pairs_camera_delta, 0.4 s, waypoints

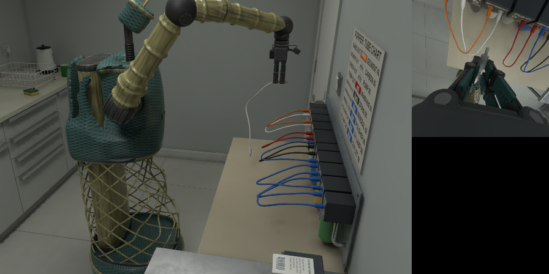R 331 -262 1673, 1 91 41, -20 40 -90, 13. Base. Camera 1688, 0 -91 -41

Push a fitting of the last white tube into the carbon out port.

position x=+0 y=+0 z=+0 grip=-13 | base forward=+0 left=+0 turn_left=+0.0
